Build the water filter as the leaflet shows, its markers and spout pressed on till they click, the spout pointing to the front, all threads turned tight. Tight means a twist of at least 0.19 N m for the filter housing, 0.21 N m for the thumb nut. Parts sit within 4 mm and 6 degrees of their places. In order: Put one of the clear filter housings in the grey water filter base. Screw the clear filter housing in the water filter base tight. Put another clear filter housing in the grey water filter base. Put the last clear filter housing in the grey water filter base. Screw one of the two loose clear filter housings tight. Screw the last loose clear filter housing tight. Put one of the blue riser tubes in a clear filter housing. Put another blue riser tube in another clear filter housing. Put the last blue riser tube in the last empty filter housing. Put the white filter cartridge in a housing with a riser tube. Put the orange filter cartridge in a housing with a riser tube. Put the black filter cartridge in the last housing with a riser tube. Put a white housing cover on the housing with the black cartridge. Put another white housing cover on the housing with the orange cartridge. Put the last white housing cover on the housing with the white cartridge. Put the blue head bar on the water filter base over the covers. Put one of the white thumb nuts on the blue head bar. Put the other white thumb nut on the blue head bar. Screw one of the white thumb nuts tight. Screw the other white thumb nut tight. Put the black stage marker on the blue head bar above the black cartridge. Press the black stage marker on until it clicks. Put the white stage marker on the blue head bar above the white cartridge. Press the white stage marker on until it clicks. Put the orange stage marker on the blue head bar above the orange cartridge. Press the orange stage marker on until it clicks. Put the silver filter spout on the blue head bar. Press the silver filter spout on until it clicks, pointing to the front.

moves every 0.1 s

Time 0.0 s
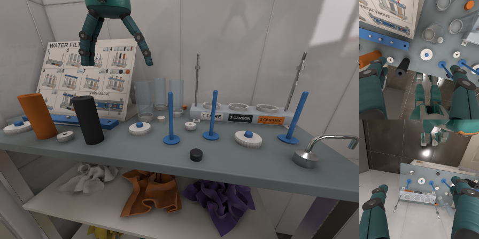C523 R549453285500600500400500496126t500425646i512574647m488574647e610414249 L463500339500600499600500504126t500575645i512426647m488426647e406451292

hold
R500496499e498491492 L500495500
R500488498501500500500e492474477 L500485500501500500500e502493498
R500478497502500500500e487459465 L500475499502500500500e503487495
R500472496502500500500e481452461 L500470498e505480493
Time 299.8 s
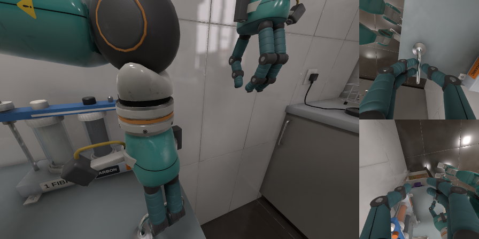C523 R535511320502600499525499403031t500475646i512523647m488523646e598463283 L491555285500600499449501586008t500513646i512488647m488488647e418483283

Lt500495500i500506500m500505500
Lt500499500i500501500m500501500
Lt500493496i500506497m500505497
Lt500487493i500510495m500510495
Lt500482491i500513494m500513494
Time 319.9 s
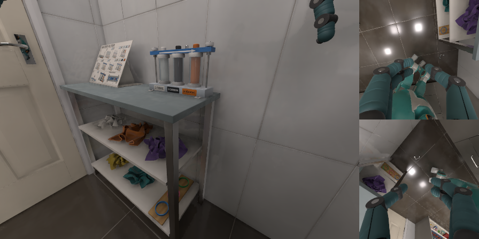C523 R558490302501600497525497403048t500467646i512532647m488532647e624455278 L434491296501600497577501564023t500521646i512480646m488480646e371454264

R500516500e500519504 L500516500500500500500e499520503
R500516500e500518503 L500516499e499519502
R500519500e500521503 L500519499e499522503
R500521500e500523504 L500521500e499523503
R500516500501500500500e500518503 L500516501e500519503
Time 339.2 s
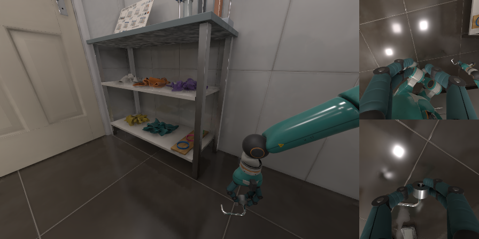C523 R556614331501600500600499492021t500482643i512516645m488523646e604506305 L434486296501600498577501564023t500521646i512480646m488480646e369461280

R499454498499512501500e518471501
R500454498499512500500
R500454498500512500500
R500454497500512500500
R500454498499512500500
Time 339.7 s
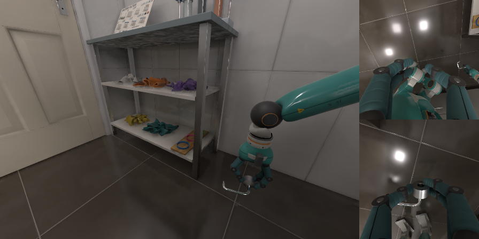C523 R556589330501600500595499470021t500482643i512516645m488523646e613491304 L434486296500600498577501564023t500521646i512480646m488480646e369461280

R500454498499513500500
R500453498500513500500e510472497
R500454498500513500500
R500454499499513500500
R500454498499513500500
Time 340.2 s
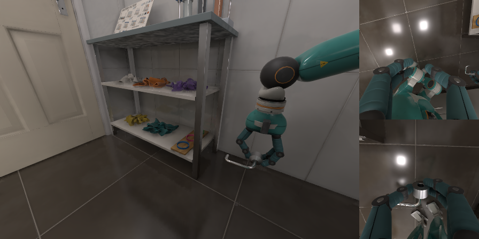C523 R556563329501600499585499448021t500482643i512516645m488523646e619477301 L434486296500600498577501564023t500521646i512480646m488480646e369461280

R500454498500513500500
R500454498500513500500
R500454498499514500500
R500454498499513500500
R500453498500513500500e503478494
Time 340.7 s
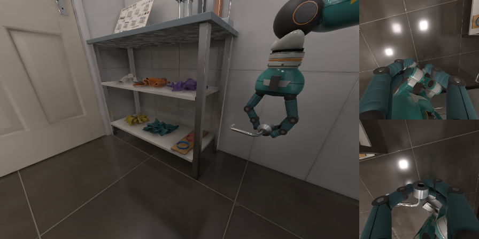C523 R556538328501600499570499428021t500482643i512516645m488523646e623466297 L434486296500600498577501564023t500521646i512480646m488480646e369461280

R500454498500514500500t500526488m500469486e501478495
R500455498499514500500
R500455498499513500500
R500454499500513500500
R501455499500513500500
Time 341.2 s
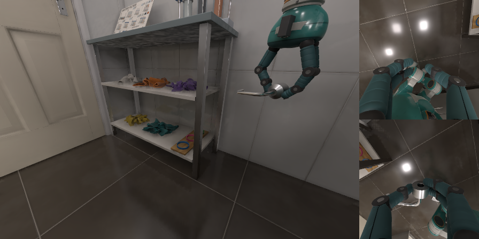C523 R557513327501600499549499413021t500481644i512516645m488523646e624456294 L434486296500600498577501564023t500521646i512480646m488480646e369461280

R501462498499511500500
R500471499499509500500
R500484500500505500500
hold
hold
hold
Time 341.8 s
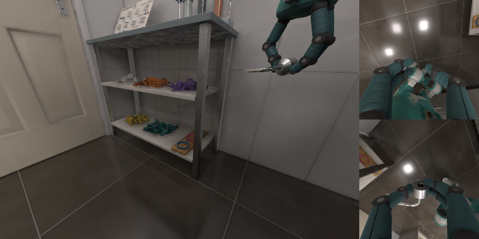C523 R557503327501600499539498408021t500481644i512516645m488523646e623453294 L434486296500600498577501564023t500521646i512480646m488480646e369461280

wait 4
R500499501i500484494 L500499500
R500497500 L500497500
R500493500e500495499 L500493499e501495500
R500489500e500492498 L500490499e501491498
R500485500e499489498 L500486499e501487497
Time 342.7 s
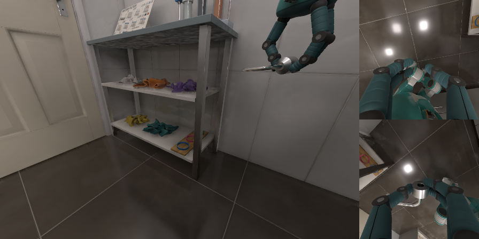C523 R557502327501600499540499408021t500481644i512516645m488523646e623453294 L434485296501600499577501564023t500521646i512480646m488480646e370461281

R500484499e499486498 L500484500e501485497
R500481500m500469485e499483497 L500481500e501482496
R500477500501500500500e499480496 L500478500501500500500e501479495
R501475500e499479496 L500475500e502477496
R500474500e498480497 L500474500e503477498
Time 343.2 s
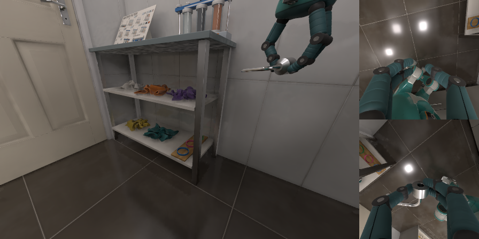C523 R557502328501600500539499408021t500481644i512516645m488523646e622455293 L434485297501600499577500564023t500521646i512480646m488480646e370462280

R500478500e498483499 L500478500e503480498
R500480500e498483498 L500481500e502481497
R500483500e499484498 L500484500e501483496
R500486500e499486498 L500486500e501485496
R500484500e499484497 L500484500e502482496
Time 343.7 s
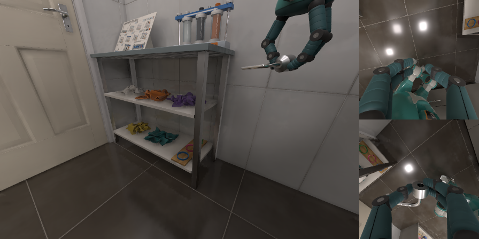C523 R557502328501600499539499408021t500481644i512516645m488523646e621456293 L434485298501600499577500564023t500521646i512480646m488480646e371462279

R500480500e498480497 L500480499e501479495
R500478500e498479497 L500479500e501477495
R500478500e498480498 L500479500e502477496
R500480500e498482498 L500480500e502480497
R500480501e498481498 L500479500e502479497
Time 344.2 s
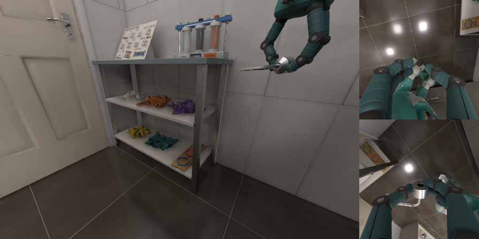C523 R557502329501600499539499408021t500481644i512516645m488523646e621458292 L434486298501600499577500564023t500521646i512480646m488480646e372463277

R500478501e498479498 L500478501e502477497
R500478500e498480498 L500479500e502477497
R500481500e499482498 L500481500e501480497
R500481500e499482498 L500481500e501480497
R500481500e499483498 L500481500e502480498
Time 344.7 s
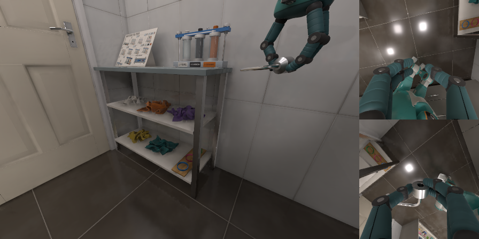C523 R557502329501600499539499408021t500481644i512516645m488523646e620458291 L434485298501600499577500564023t500521646i512480646m488480646e372462275

R500480500e499483498 L500480500e501481498
R500480500e499482499 L500480500e501481498
R500479500e499481498 L500480500e500480497
R500480500e499481498 L500481500e501479497
R500478500t500526488i500485494m500468484e499480498 L500479501e501477497
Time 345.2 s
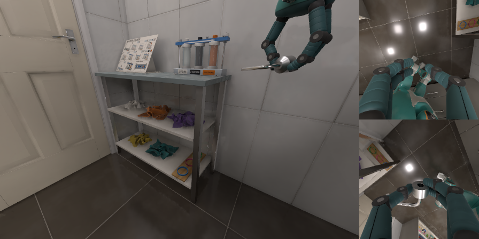C523 R557502328501600499539499408021t500481644i512516645m488523646e619459289 L434485297501600499577500564023t500521646i512480646m488480646e373462273

R500477500e498479498 L500477501e501476498
R500480501e499481498 L500479500e501480498
R500480500e499481498 L500479499e501480498
R500477500e499479498 L500478500e501478497
R500477500501500500500e499478498 L500478500e501477496
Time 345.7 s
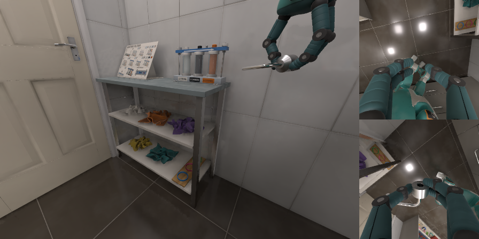C523 R557501327501600499539499408021t500481644i512515645m488522646e618459287 L434485296501600499577500564023t500521646i512480646m488480646e373461271

R500478500e499478497 L500478500e500478496
R500478500e498479497 L500478500e501478497
R500476500e498478497 L500477500e501477496
R500477500e498476496 L500478499501500500500e501476495
R500481500e498479496 L500481499e501479495
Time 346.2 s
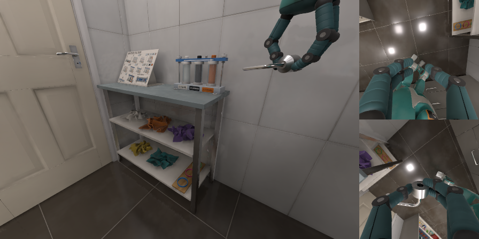C523 R557502326501600500539500408021t500481644i512515645m488522646e617460284 L434485295501600500577500564023t500521646i512480646m488480646e374461267

R500482499e498481496 L500482500e502480495
R500478500e498477494 L500478500e502477494
R500478500e497476494 L500478499e502476493
R500480500501500500500e497478493 L500481499e502478492
R500481500e496478492 L500482500e503478491
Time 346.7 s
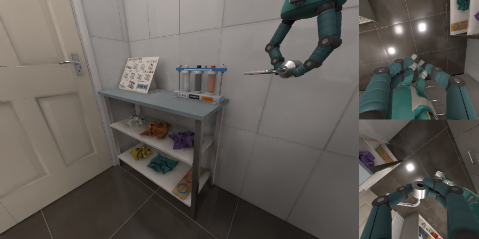C523 R557505324501600501539500408021t500481644i512515645m488522646e616462279 L434488293501600500577499564023t500521646i512480646m488480646e375463262

R500482500500500500500e495477491 L500482500e503477489
R500485500e494479491 L500485500e504479489
R501490500e494484491 L499489500e504484490
R500493500499500500500e495490493 L500493501499500500500e504489493
R500497500e495495497 L500496501e503493496
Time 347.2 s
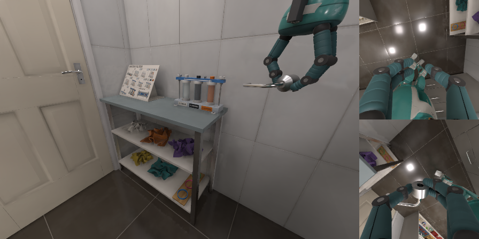C523 R557512323501600500539499408021t500481644i512515645m488522646e613466274 L434495292501600499577500564023t500521646i512480646m488480646e377468255

R500501500 L500500501
R500500501500500500500 L500500501500500500500
hold
R500496500
hold
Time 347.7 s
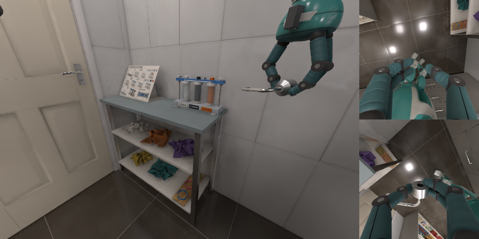C523 R557513323501600499539498408021t500481644i512515645m488522646e612467274 L434496292501600498577500564023t500521646i512480646m488480646e378469255

hold
B502501499
B505503496
Ri500486495 B510507491
B515511486
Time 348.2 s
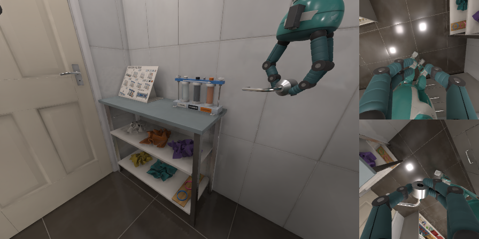C523 R557513323501600499539499408021t500481644i512515645m488522646e612467274 L434496292501600499577500564023t500521646i512480646m488480646e377468256

B520514482
B525517479
B530520475
B534523471
B538525467
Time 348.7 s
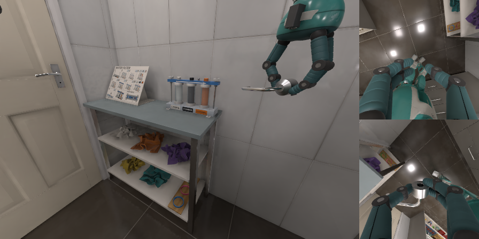C523 R557513323501600499539499408021t500481644i512515645m488522646e612467274 L434496292501600499577500564023t500521646i512480646m488480646e377468255

B541527464
B544529461
B548532459
L499500501 B550533457
B552534455
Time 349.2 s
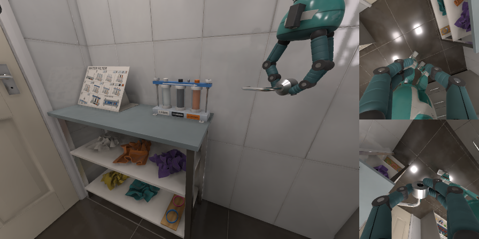C523 R557513323501600499539499408021t500481644i512515645m488522646e612467274 L434496292501600499577500564023t500521646i512480646m488480646e378468255

B553535454
B555536452
B556536452
B556537451
B555537452
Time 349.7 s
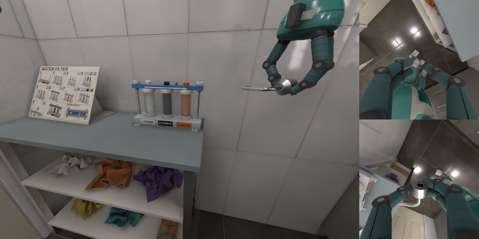C523 R557513323501600499539499408021t500481644i512515645m488522646e612467274 L434496292501600498577500564023t500521646i512480646m488480646e378468255

B556536452
B554535454
B552534455
B550533457
B547531459
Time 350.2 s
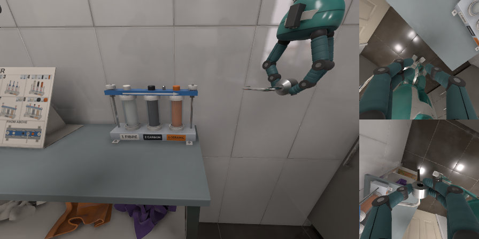C523 R557513323501600499539499408021t500481644i512515645m488522646e612467274 L434496292501600499577500564023t500521646i512480646m488480646e378468255

B544529462
B540527465
B537525468
B533523471
B528519475
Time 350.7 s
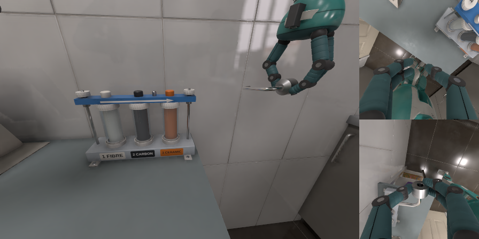C523 R557513323501600499539499408021t500481644i512515645m488522646e612467274 L434496292501600498577500564023t500521646i512480646m488480646e378468255

B524516479
B520514483
B515511487
B509507491
B504503496
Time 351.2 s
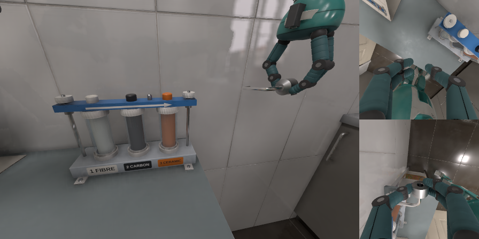C523 R557513323501600499539498408021t500481644i512515645m488522646e613467273 L434496292501600498577500564023t500521646i512480646m488480646e378468255

hold
hold
Rt500526488i500487495m500468483
hold
hold
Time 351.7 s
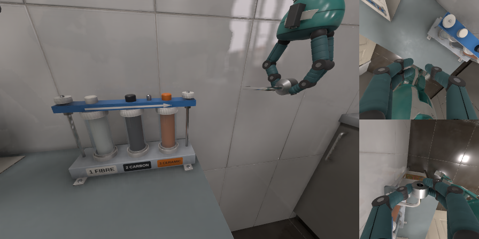C523 R557513323501600499539499408021t500480644i512515645m488522645e612467274 L434496292501600499577500564023t500521646i512480646m488480646e377468255

hold
R495500496500501504500 L505500501500495500500t500501500i500499500m500499500e501494501
R489501493500502508500 L509500504500489500500e503488503
R486501491499503510500 L512498505500485500500e505485505
R484501490499503512500 L514497506500483500500i500499500e507484506
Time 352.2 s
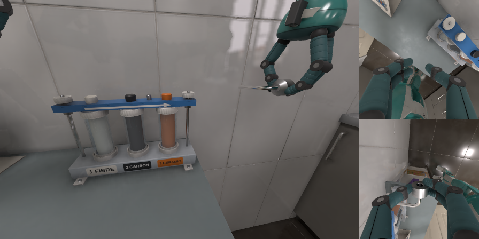C523 R553513320492600499537502407021t500480644i512515645m488522645e614468273 L438496294501600498567501574025t500522646i512480646m488480646e379464256

R481502488499503515500 L516497507500480500500e509481506
R479502487500503516500 L518496507500478500500e510478506
R477503487499504517500 L520494507500476500500e512476508
R475504486499505518500 L521493508500474500500e514477509
R475504487499505519500 L521492509500473500500e516482511
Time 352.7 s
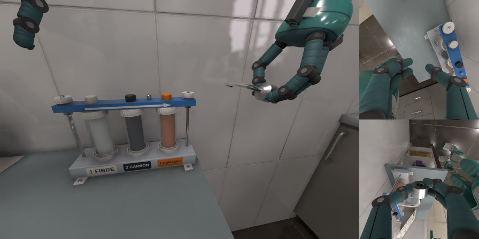C523 R540515313463593499528510405021t500480644i512515645m488522645e620474267 L447493298501600498531501595025t500522646i512479647m488480646e385453261

R473503487499505521500 L523490510501471500500
R472506488499505521500 L524491510500470500500
R471505489499505522500 L524491510500470500500
R470506491499505522500 L524492510500470500500
R470507493499505522500 L524493510500469500500
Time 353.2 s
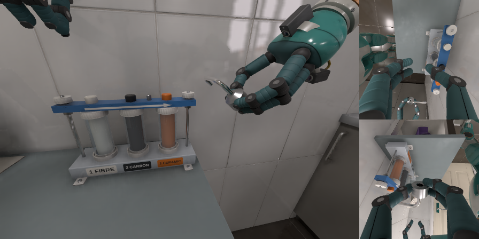C523 R524517307430571502513516402021t500480644i512515645m488522645e624485260 L460488303500600499476501597025t500522646i512479647m488480646e396447269

R470507495500505522500 L524495510500469500500
R470508496499505521500 L524497510500470500500
R471507498499505521500 L524501509501471500500
R472508500499505520500 L523504509501471500500
R472509501500505520500 L522508509500472500500
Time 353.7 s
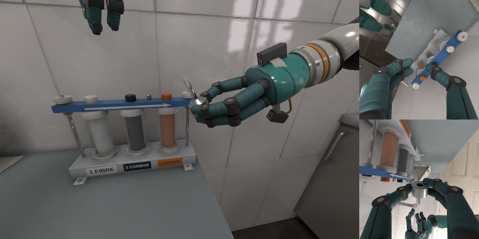C523 R507520305408539509497516401021t500480644i512515645m488522645e622504256 L473488308500600500428500569025t500522646i512479647m488480646e408444275

R472508502500505519500 L521511509500473500500
R474507502499505517500 L520513509500475500500
R476507503499504516500 L518514508500477500500
R479507503500504515500 L516514507500479500500
R481507502500504513500 L515514506500482500500
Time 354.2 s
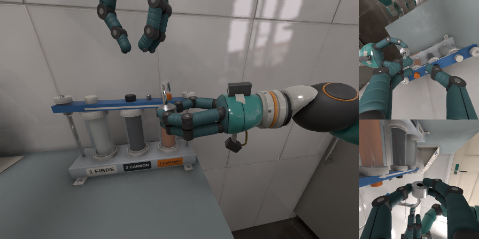C523 R493523307402508517484512402021t500480644i512515645m488522645e609527250 L484495313500600499405500530025t500522646i512479647m488480646e418445279

R483505502499503511500 L513513505501484499500
R486504502499502509500 L510512504501487499500
R492502501500501505500 L505506502500493500500
hold
L501500500500500500500
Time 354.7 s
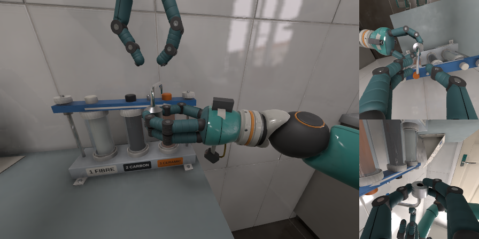C523 R487524308402495520479509403021t500480644i512515645m488522645e600537246 L488499314500600499401500512025t500522646i512479647m488480646e421446281

hold
hold
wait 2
R500500499
hold
hold
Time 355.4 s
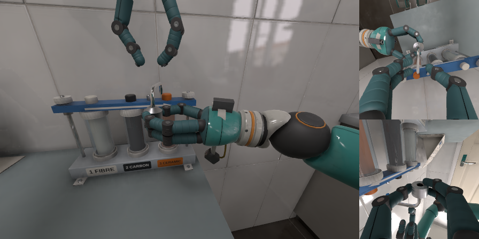C523 R487524307402495520479509403021t500480644i512515645m488522645e600537246 L488500314500600499401500512025t500522646i512479647m488480646e421446281

hold
L501506500500499501500
L502513501500498502500
L502518501499498502500
R500499500 L502519501500498501500
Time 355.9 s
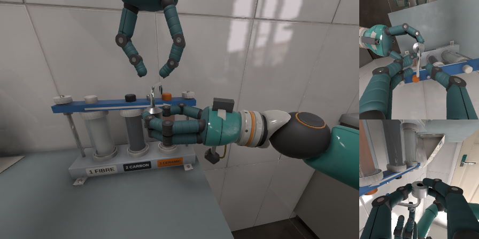C523 R487524308402495520479509403021t500480644i512515645m488522645e600537246 L489505315498600499400498509025t500522646i512479647m488480646e423448282

L501518501
L500515500500499500500
L500509500
L500503500
R500500500
Lt500495500i500504500m500503500
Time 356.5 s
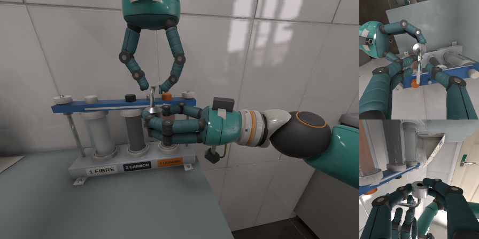C523 R487524307402495520479509403021t500480644i512515645m488522645e600537246 L489511315498600499400498508025t500522646i512479647m488480646e423451283

Li500505500m500504500
Lt500495500
Lt500495500i500505500m500504500
Lt500495500i500505500m500504500
Lt500495500i500505500m500504500
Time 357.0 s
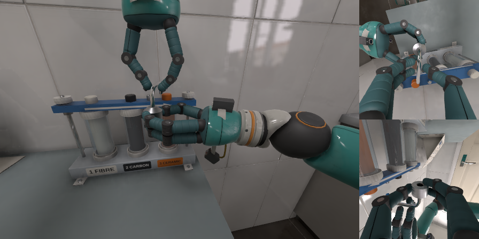C523 R487524307402495520479509403021t500480644i512515645m488522645e600537246 L489511315498600499400498508012t500515646i512485647m488485646e423451283

Lt500495500i500505500m500504500
Lt500495500i500505500m500504500
Lt500495500i500505500m500504500
Lt500500499i500500499m500504500
Lt500495498i500504498m500502499
Lt500487493i500510495m500508496
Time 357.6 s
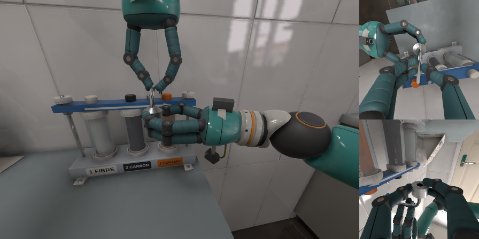C523 R487524307402495520479509403021t500480644i512515645m488522645e600537246 L489510315498600499400498508005t500511646i512489647m488489647e423451283

Lt500479489i500516493m500513493
Lt500478488i500517492m500515493
hold
Lt500480490
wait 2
Rt500514495i500494498m500483494
Rt500499500i500499500m500499500
